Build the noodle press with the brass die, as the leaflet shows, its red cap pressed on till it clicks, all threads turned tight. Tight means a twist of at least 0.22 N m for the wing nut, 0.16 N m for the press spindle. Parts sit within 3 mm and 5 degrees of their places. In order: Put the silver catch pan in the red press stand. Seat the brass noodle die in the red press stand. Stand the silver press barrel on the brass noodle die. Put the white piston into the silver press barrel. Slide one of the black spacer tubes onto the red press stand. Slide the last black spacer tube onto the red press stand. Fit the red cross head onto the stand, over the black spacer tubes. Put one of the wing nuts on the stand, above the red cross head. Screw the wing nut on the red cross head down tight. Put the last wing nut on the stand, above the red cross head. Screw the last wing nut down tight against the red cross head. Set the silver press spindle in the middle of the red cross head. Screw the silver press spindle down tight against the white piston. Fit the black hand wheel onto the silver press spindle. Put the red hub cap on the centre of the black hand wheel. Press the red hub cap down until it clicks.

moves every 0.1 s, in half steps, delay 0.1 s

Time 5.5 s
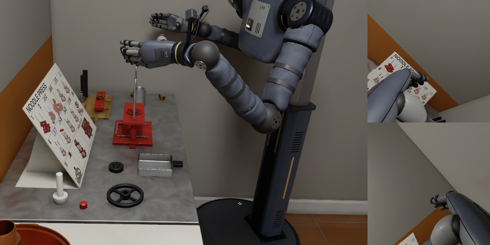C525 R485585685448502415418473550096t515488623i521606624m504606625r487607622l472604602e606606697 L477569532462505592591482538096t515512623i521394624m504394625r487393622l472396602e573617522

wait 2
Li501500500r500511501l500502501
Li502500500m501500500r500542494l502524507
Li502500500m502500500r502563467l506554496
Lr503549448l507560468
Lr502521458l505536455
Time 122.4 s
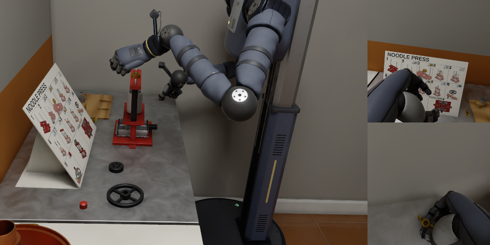C525 R490678700449583523540500591006t515532624i515562626m506544575r490540566l478539560e580623684 L457601565469574559589500546018t515476624i515430625m506457574r490460566l478461559e546595493

Rt501514496i502488496m500500497
Rm500500497r500500497l501501497
R498486499i502487496m500500497r500500497e499496515
R498462495500496500500m500500497r500500497l501500498e502494523
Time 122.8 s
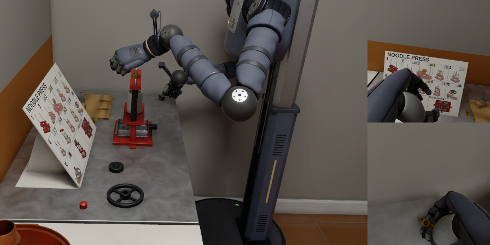C525 R490677700449583523540500591004t515533624i516561625m506544571r490540563l479540556e580623685 L457601565469574559589500546018t515476624i515430625m506457574r490460566l478461559e546595493

R494444481500488500500t502513496m500500497r500500497l500500498e507492521
R489440459500476500500e509494518
R483442445500466500500m500500497r500501497l500500498e506494519
R479444438500462500500e503494521
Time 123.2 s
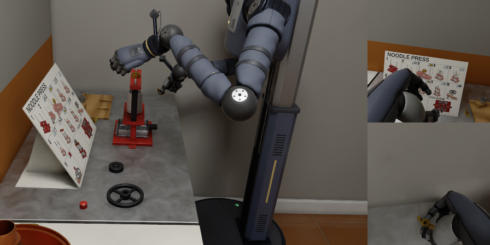C525 R488668695447583518532500595004t515533624i516561625m506544568r490540560l479540554e581622688 L457601566469574559589500546018t515476624i515430625m506457574r490460566l478461559e546595493

R479446438499460502500m500500497r500501498l500501498e498492523
R478448440499460502500e493494523
R480448441500460500500e489496523
R480448441500460500500m500501498r499501499l500501499e482496523
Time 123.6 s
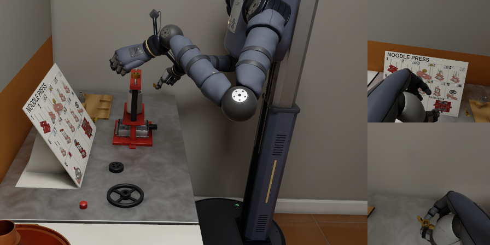C525 R484656681444583502504500600004t515533624i516561625m507544564r490541557l479541552e581620693 L457601565469574559589500546018t515476624i515430625m506457574r490460566l478461559e546595493

R480450441500460500500e478496523
R479450443499462502500e473498523
R478450445499462502500t503513496r500502499
R478450445500460500500
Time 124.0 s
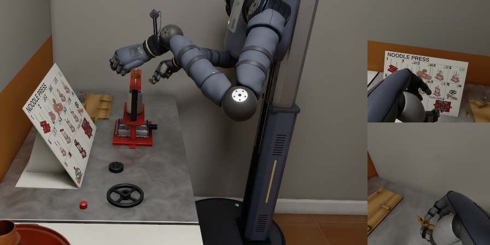C525 R480645668446583486475500597005t515533624i516561625m507545563r490542556l478541551e576620697 L457601565469574559589500546018t515476624i515430625m506457574r490460566l478461559e546595493

R479450443500460500500
R479450443500460500500
R479448443500460500500e449500513
R479448443500460500500e441500511
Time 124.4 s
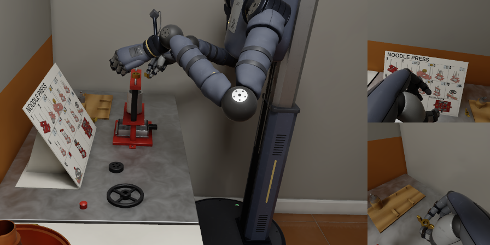C525 R475634655452583471448500585005t516533624i516561625m507545562r490543556l478542551e568621700 L457601565469574559589500546018t515476624i515430625m506457574r490460566l478461559e546595493

R477448442499462502500e437500505
R478450440497462501500
R478448440498460499500
R476446439500460500500
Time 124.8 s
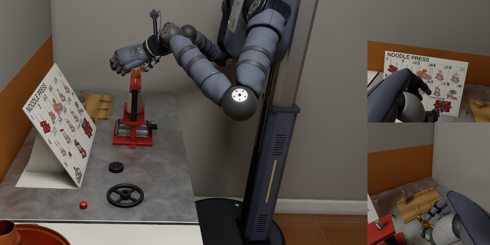C525 R471623642462582458426500567005t516533624i516561625m507545562r490543556l478542551e555621701 L457601565469574559589500546018t515476624i515430625m506457574r490460566l478461559e546595493

R475448441500464500500
R478452445500466500500
R483466452500472500500e441490489
R487486463500478500500e462492495
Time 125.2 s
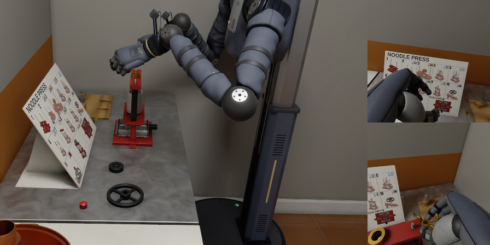C525 R466612629475583450410500544005t516533624i516561625m507545562r490543556l478542551e539620697 L457601565469574559589500546018t515476624i515430625m506457574r490460566l478461559e546595493

R491498478497486501500
hold
R500500500
R502500501500500500500
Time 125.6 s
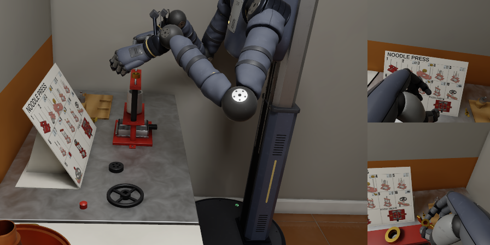C525 R464611624480582447406500534005t516533624i516561625m507545562r490543556l478542551e534619696 L457601565469574559589500546018t515476624i515430625m506457574r490460566l478461559e546595493

R500500500
R500502500
R500506500
R499510502
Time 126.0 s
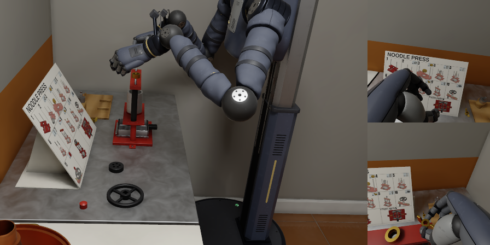C525 R465611624480582447406500534005t516533624i516561625m507545562r490543556l478542551e534619696 L457601565469574559589500546018t515476624i515430625m506457574r490460566l478461559e546595493

R499510502
R500510500
R500510500
R500510500
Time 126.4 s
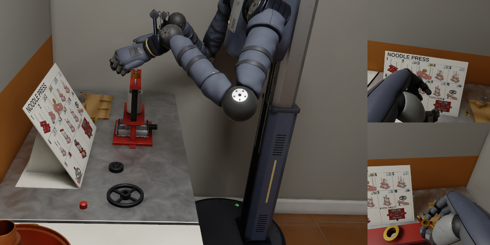C525 R464613624480582447406500534005t516533624i516561625m507545562r490543556l478542551e536619697 L457601565469574559589500546018t515476624i515430625m506457574r490460566l478461559e546595493

R500510500
R500510500
R502508501
R502508501
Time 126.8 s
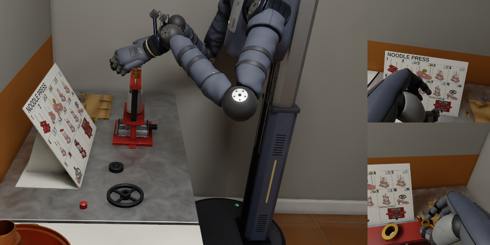C525 R464616624480582447406500534005t516533624i516561625m507545562r490543556l478542551e537619697 L457601565469574559589500546018t515476624i515430625m506457574r490460566l478461559e546595493

R500510500
R500508500
hold
hold
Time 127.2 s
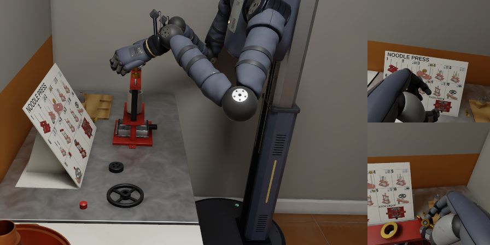C525 R464617624480582447406499534005t516533624i516561625m507545562r490543556l478542551e538620698 L457601565469574559589500546018t515476624i515430625m506457574r490460566l478461559e546595493

R501500498t501510497i501491497
R502498496501500498500t500503499i500497499
R503498495506500496500t500499500i500501500
R504498495513500495500t500498500i500502500
R505496494519500494500t500496500i500502500
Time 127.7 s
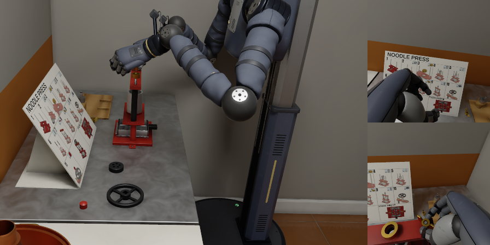C525 R465617624481583448406500534006t516533624i516563625m507545562r490543556l478542551e537620696 L457601566469574559589500546018t515476624i515430625m506457574r490460566l478461559e546595493

R504496493524500492500t500495500i500502499
R502496492528500489500t500488500i500511499m500499505r500498504l500500503
R504496493529500490500t500481500i500521499m500499506r500499503l500499503
R504496493528500489500t499476500i500527499m500500506r500498506l501498506e445486467
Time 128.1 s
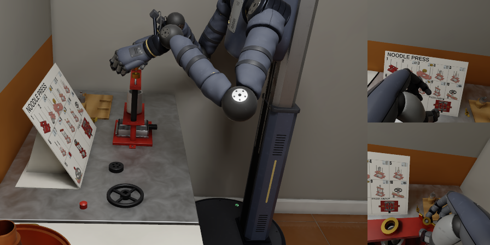C525 R466616623486592463406500534016t516526624i516569625m507545564r490543557l478541552e528619690 L457601565469574559589500546018t515476624i515430625m506457574r490460566l478461559e546595493

R504494493528500489500i499516500m500500506r500499504l500499503e456490458
R502494492527498491500i500505500m500500505r500500504l500500503e503518412
R503496490524498492500t500496500i500499501m500499504r500500502l500500502e567546350
R508504493529502496500r500500502e572536366
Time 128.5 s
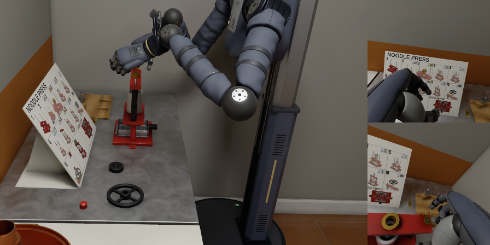C525 R466615622493598482406500534050t515503624i515593625m507544572r490541563l478540557e522619678 L457601566469574559589500546018t515476624i515430625m506457574r490460566l478461559e546595493

R512508493533504505500r500500502e538512432
R509508495529502514500r500500502l501500501e525506481
R507510499517500520500r500499501e530510503
R509510500509500522500r500499501
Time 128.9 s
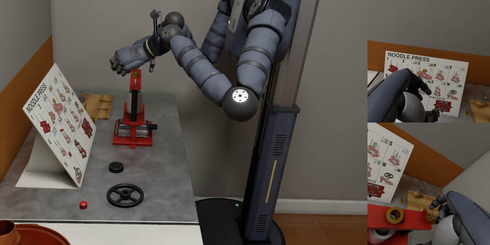C525 R468616621491600503406490534051t515501624i515592626m507543574r490541565l478540559e532624660 L457601565469574559589500546018t515476624i515430625m506457574r490460566l478461559e546595493

R512510499506500523500l500499501
R515508501506500516500
R520506510
R522502515
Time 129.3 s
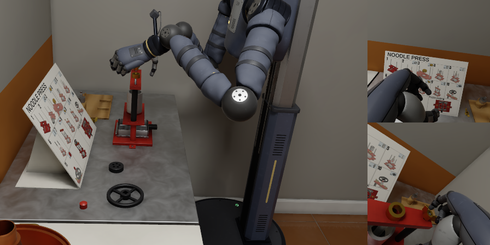C525 R470618621476597509409475533051t515501624i515592626m507543574r490540566l479539560e538626665 L457601565469574559589500546018t515476624i515430625m506457574r490460566l478461559e546595493

R525500512
R525500503
R525500494
R522500486
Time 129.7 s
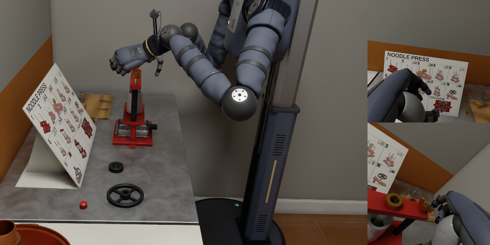C525 R475619623476597509409474533051t515501624i515592626m507543574r490540566l478539560e541626667 L457601566469574559589500546018t515476624i515430625m506457574r490460566l478461559e546595493

R519500480500500500500
R512500475i500496500
R505500471i500495500
R494500471
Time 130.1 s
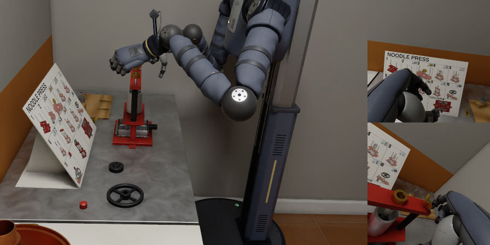C525 R478619620476597509409474533053t515501624i514594625m507543574r490540566l478539560e543627665 L457601566469574559589500546018t515476624i515430625m506457574r490460566l478461559e546595493

R486500473i502497501
R478500481
R475500488i503499501e479494492
R472500498i503502500
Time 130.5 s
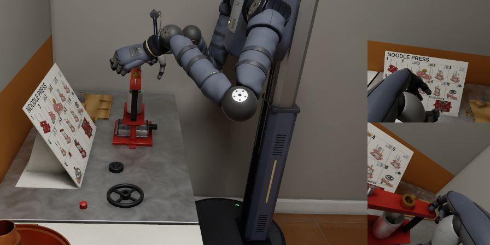C525 R476619615476597509409474533049t515501624i514588626m507543574r490540566l478539560e541626660 L457601565469574559589500546018t515476624i515430625m506457574r490460566l478461559e546595493

R472500507i502504500
R477500515
R483500521i500507499
R490500526i500507499
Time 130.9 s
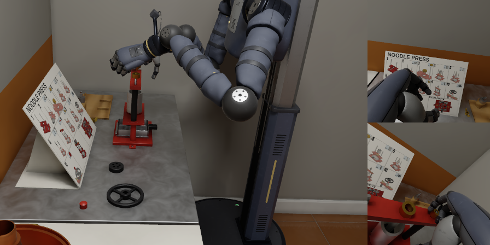C525 R471619616476597509409474533049t515501624i517587626m507543574r490540566l478539560e538625661 L457601565469574559589500546018t515476624i515430625m506457574r490460566l478461559e546595493

R498500528i499507499
R507500528i498506499
R515500523
R523500518
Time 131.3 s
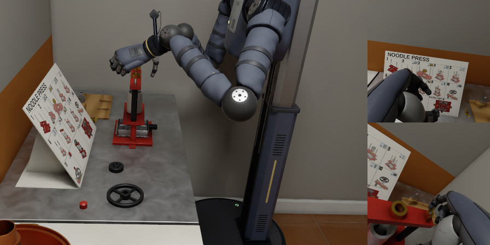C525 R470619621476597509409474533052t515501624i517593625m507543574r490540566l478539560e539626665 L457601565469574559589500546018t515476624i515430625m506457574r490460566l478461559e546595493

R526500510i497500500
R526500502i497498500
R526500493i498496500
R523500485i499494501e504502493
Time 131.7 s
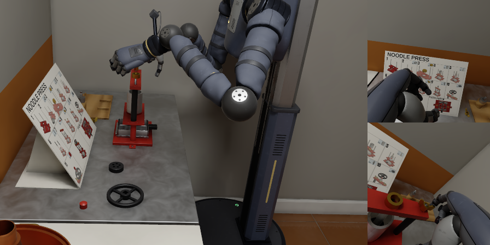C525 R475619623476597509409474533054t515501624i515598624m507543574r490540566l478539560e542627667 L457601565469574559589500546018t515476624i515430625m506457574r490460566l478461559e546595493

R518500477i500493501
R509500473
R501500471i501492501
R491500473i502494501
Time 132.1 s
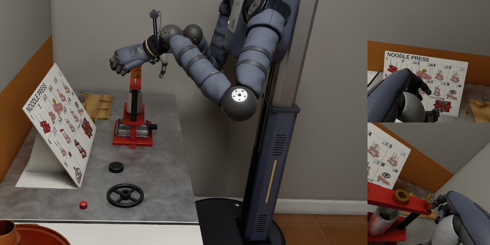C525 R479619620476597509409474533053t515501624i513594624m507543574r490540566l478539560e543627664 L457601566469574559589500546018t515476624i515430625m506457574r490460566l478461559e546595493

R483500476
R477502484i503498501
R473502491i503500501
R472500502i502503501
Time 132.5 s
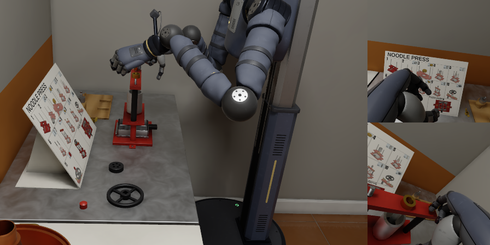C525 R476619615476597509409474533049t515501624i514587626m507543574r490540566l478539560e541626660 L457601565469574559589500546018t515476624i515430625m506457574r490460566l478461559e546595493

R475500510i501505500
R480500519
R484500523i501508499
R493500528i500508499
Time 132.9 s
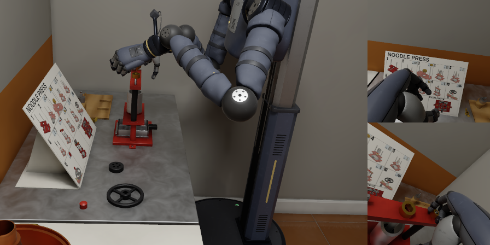C525 R471619616476597509409474533048t515501624i516586627m507543574r490540566l478539560e538626661 L457601565469574559589500546018t515476624i515430625m506457574r490460566l478461559e546595493

R501500530i499508499
R511500528i498506499e506502525
R518500522i498504499
R524500514i497501499
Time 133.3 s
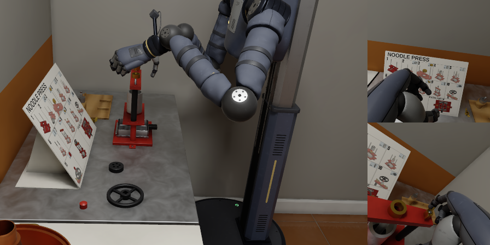C525 R471619622476597509409474532053t515501624i517594626m507543574r490540566l478539560e539626665 L457601565469574559589500546018t515476624i515430625m506457574r490460566l478461559e546595493

R526500506
R526500497i498497500
R525500490i499495500
R520500481i499494501
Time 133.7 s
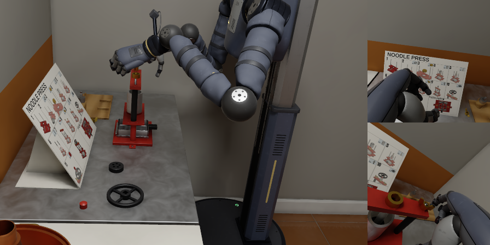C525 R476619623476597509409474533054t515501624i515598624m507543574r490540566l478539560e542627667 L457601565469574559589500546018t515476624i515430625m506457574r490460566l478461559e546595493

R514500476i500493501
R507500472i500493501
R498500472i501493501
R495500478i502494501
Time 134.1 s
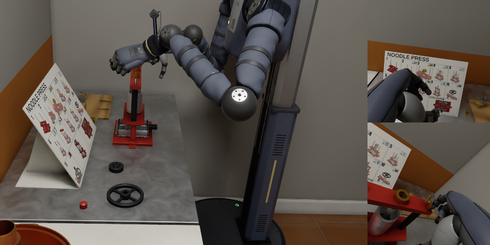C525 R479619619476597509409474533052t515501624i513594624m507543574r490540566l478539560e543627664 L457601566469574559589500546018t515476624i515430625m506457574r490460566l478461559e546595493

Ri503496501
hold
R498500499
Ri502501500
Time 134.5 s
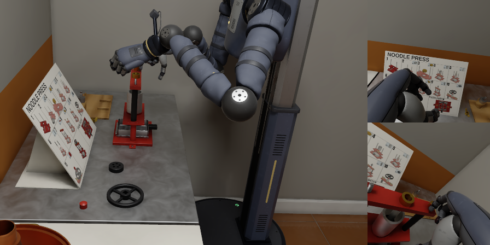C525 R478619617476597509409474533049t515501624i514588625m507543574r490540566l478539560e543627661 L457601565469574559589500546018t515476624i515430625m506457574r490460566l478461559e546595493

R495500496i502502500
R487500489i502503500
R479500488i501503500
R473500491i501504500
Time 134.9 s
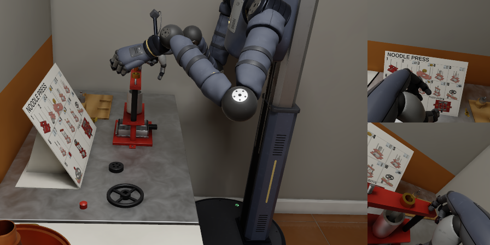C525 R477619616476597509409474533050t515501624i515588626m507543574r490540566l478539560e542626661 L457601566469574559589500546018t515476624i515430625m506457574r490460566l478461559e546595493

R473500500i501504500e480496504
R475500510i501505500
R480500519
R483500525i500506499
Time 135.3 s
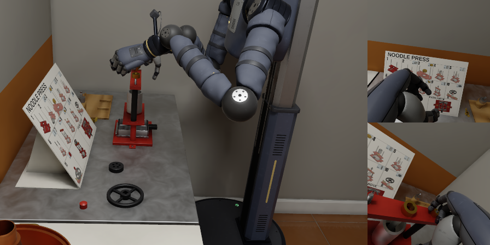C525 R472619615476597509409474533050t515501624i516589626m507543574r490540566l478539560e538626660 L457601565469574559589500546018t515476624i515430625m506457574r490460566l478461559e546595493

R491500527i499505499
R502500528i498505499
R509500527
R518500522i497502499
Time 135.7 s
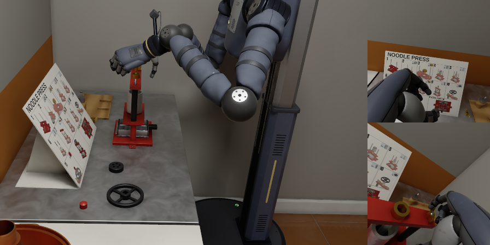C525 R470619620476597509409474533052t515501624i517593626m507543574r490540566l478539560e539626664 L457601565469574559589500546018t515476624i515430625m506457574r490460566l478461559e546595493

R523500516
R527500509i498498500
R527500500
R527500491i499495501
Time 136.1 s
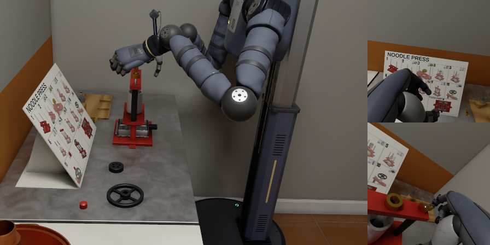C525 R474619624476597509409474533054t515501624i515597624m507543574r490540566l478539560e542627667 L457601565469574559589500546018t515476624i515430625m506457574r490460566l478461559e546595493

R523500485i499494501
R518500477i499493501
R509500473i500493501
R500500469i501493501e490498480
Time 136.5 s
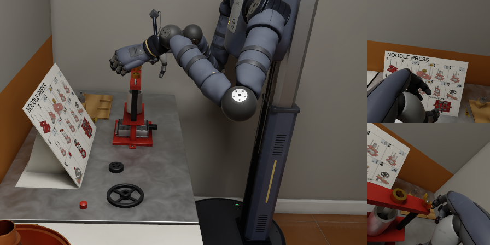C525 R479619621476597509409474533053t515501624i513595625m507543574r490540566l478539560e544627665 L457601566469574559589500546018t515476624i515430625m506457574r490460566l478461559e546595493

R492502471i502494501e485496481
R483502476i503496501
R477500484i503499500
R473500491i503501500
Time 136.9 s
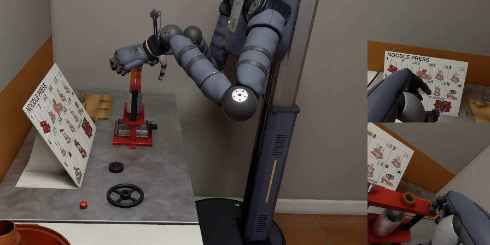C525 R477619615476597509409474533049t515501624i514587626m507543574r490540566l478539560e541626660 L457601566469574559589500546018t515476624i515430625m506457574r490460566l478461559e546595493

R470500501i502504500
R472500511i501505500
R478500518i500506499
R483500525i500507499
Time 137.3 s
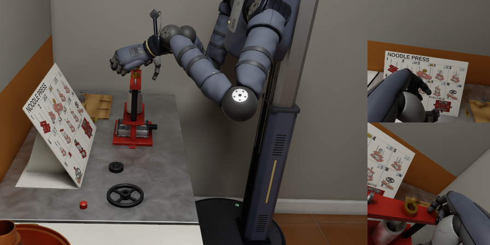C525 R472619615476597509409474533048t515501624i516586626m507543574r490540566l478539560e539626660 L457601565469574559589500546018t515476624i515430625m506457574r490460566l478461559e546595493

R490500529i499508499
R499500529i499507499
R509500527i498506499
R517500524
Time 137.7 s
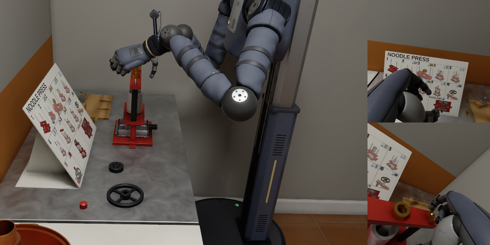C525 R470620620476597509409474533052t515501624i517592625m507543574r490540566l478539560e539626664 L457601565469574559589500546018t515476624i515430625m506457574r490460566l478461559e546595493

R524500519i498501500
R530500508e514502513
R530500497i498497500
R525502490i498495501
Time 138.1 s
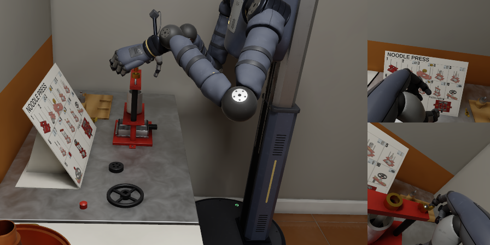C525 R474619624476597509409474533054t515501624i515598625m507543574r490540566l478539560e542627667 L457601565469574559589500546018t515476624i515430625m506457574r490460566l478461559e546595493

R520500487i499494501
R515500487i500492501
R513500486i501488502
Ri501489502
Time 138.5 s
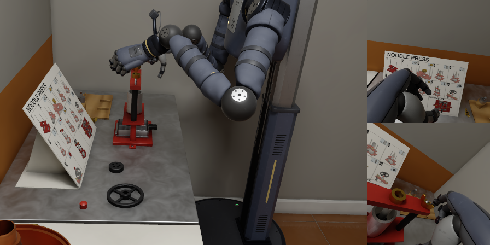C525 R478620622476597509409474533055t515501624i513598624m507543574r490540566l478539560e544627666 L457601566470575559589500546018t515476624i515430625m506457574r490460566l478461559e546595493

Ri502489502
hold
Ri502491501
R504500493i503491501
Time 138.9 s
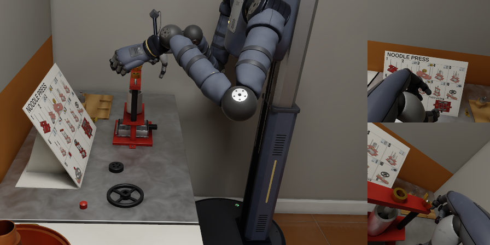C525 R479620621476597509409474533052t515501624i513593625m507543574r490540566l478539560e544627666 L457601566469574559589500546018t515476624i515430625m506457574r490460566l478461559e546595493

R504500487
R503502479
R502502474
R499500470i503492501
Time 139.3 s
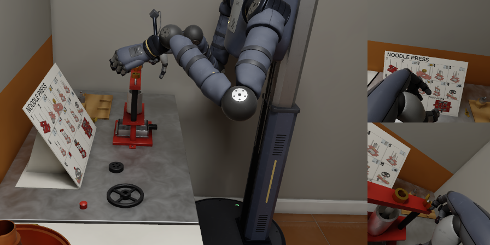C525 R479620620476597509410474534051t515501624i514592625m507543574r490540566l478539560e544627664 L457601566469575559589500546018t515476624i515430625m506457574r490460566l478461559e546595493

R493500468
R493500470i506492501
R494500475
Ri507493502
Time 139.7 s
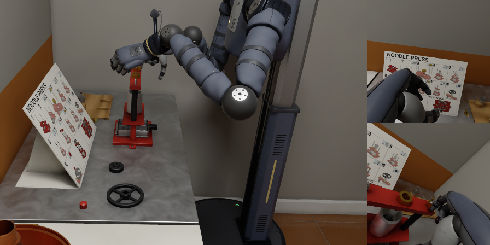C525 R478619618476597510410474536051t515501624i512591625m507543574r490540566l478539560e543626661 L457601566469575559589500546018t515476624i515430625m506457574r490460566l478461559e546595493

R495500478i508493502
hold
R500500487i509493501
R506498501
